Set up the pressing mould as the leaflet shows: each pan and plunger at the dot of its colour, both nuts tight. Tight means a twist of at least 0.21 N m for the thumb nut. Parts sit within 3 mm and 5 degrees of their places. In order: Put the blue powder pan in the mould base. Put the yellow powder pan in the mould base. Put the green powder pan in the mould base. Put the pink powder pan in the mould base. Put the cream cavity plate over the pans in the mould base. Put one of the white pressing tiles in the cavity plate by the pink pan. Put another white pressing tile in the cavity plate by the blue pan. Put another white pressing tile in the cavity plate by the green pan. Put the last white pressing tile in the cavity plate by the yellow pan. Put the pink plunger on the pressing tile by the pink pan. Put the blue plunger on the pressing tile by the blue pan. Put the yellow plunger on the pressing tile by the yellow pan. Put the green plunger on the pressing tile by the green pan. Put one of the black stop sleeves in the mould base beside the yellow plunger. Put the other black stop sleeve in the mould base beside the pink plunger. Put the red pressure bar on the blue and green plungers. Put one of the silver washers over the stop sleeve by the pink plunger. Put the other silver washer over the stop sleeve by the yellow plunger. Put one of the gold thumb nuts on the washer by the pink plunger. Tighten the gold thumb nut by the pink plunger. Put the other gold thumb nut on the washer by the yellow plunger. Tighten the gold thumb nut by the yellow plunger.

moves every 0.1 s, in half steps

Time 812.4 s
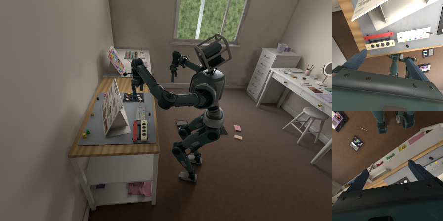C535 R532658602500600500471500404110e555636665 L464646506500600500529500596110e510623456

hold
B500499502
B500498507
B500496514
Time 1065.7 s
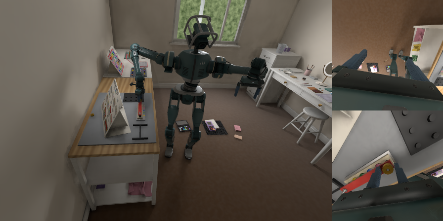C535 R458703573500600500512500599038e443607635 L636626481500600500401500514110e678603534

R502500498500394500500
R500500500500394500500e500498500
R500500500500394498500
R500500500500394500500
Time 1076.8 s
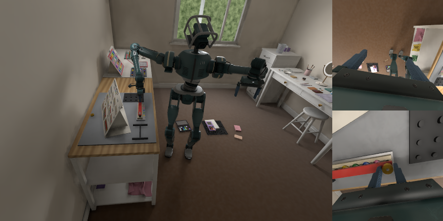C535 R458703573501600500485500599037e442606634 L636626481500600500401500514110e678603534

hold
R500490500
R500474500
R500452500
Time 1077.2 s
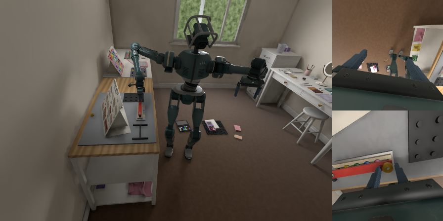C535 R458700573501600500485500599038e443605636 L636626481500600500401500514110e678603534

R500430500e519486534
R500426500
R500444500
R500466500
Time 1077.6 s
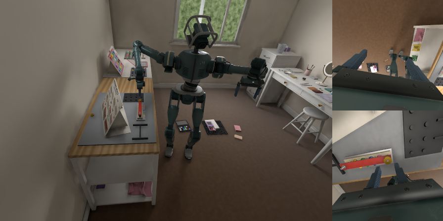C535 R458686573500600500485500599038e447602642 L636626481500600500401500514110e678603534

hold
R500498500
hold
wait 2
R501504506502500498500
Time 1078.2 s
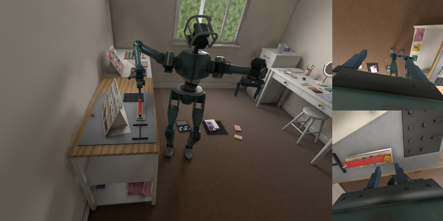C535 R458684573501600500485500599038e448601643 L636626481500600500401500514110e678603534

R500510516505500491500
R499514526509502485500e504486498
R499516534512504481500e503478494
R496516541512506479500e507468493
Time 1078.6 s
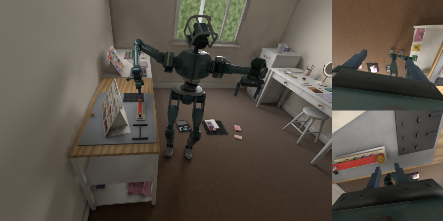C535 R458688580513599507487494599038e448599643 L636626481500600500401500514110e678603534

R492516545512508475500e509462491
R486514548509512473500e509462487
R476510546506514475500e508458483
R462506546502518482500e510454477
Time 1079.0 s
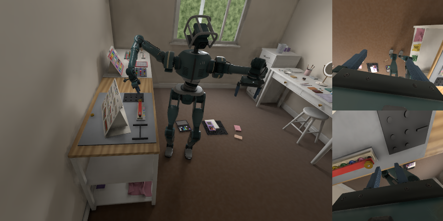C535 R454690589531595511494491599038e450590640 L636626481500600500401500514110e678603534

R446502545497522488500e511450471
R430496541494522497500e513450465
R409490541493520509500e512450457
R393482540492518519500e511454451
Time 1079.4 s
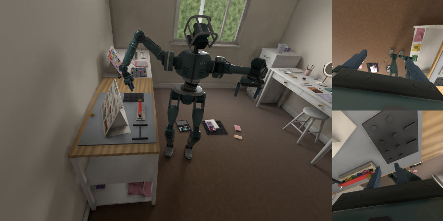C535 R436689600532595500512495599038e453579632 L636626481500600500401500514110e678603534

R381472540493514527500e511458445
R373462538495510535500e510462441
R367450537498504540500e510468441
R369440533502500542500e510474441
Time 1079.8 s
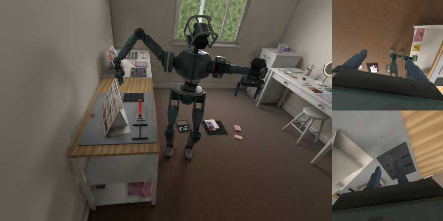C535 R407680609506600496518503598038e455571619 L636626481500600500401500514110e678603534

R374434526504496542500e508480441
R387432519506492540500e509484447
R403432513508492537500e508488453
R422440507507492531500e508492459
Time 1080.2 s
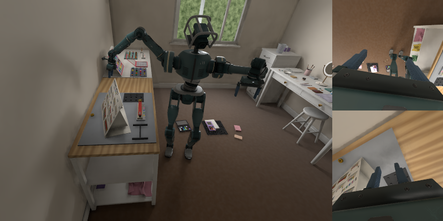C535 R383665613477597501512502599038e457567608 L636626481500600500401500514110e678603534

R438450504506492525500e505496467
R456464502506494518500e504498478
R478478500503496510500e503498488
R492492499e502498496
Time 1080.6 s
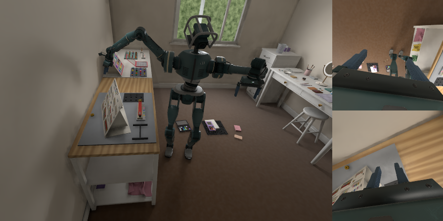C535 R375658613466594503508500600038e457567602 L636626481500600500401500514110e678603534

hold
hold
hold
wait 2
B503501500
